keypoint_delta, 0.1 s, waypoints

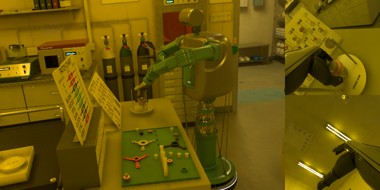R -16 354 2158, -90 -36 -23, 35 -93 9, 96, tips 15 -12 123, 21 106 124, 4 106 125. L -56 620 1777, 1 100 -1, 96 -1 -27, 36, tips 15 -12 124, 15 -82 126, 6 -44 74. Base. Camera 702, -2 31 95, 100 8 0

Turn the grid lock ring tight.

R501500500499501501499501501t500500500i500500500m500500500 L500499500505501525493500478t499500500i499500500m500500499 B500499500
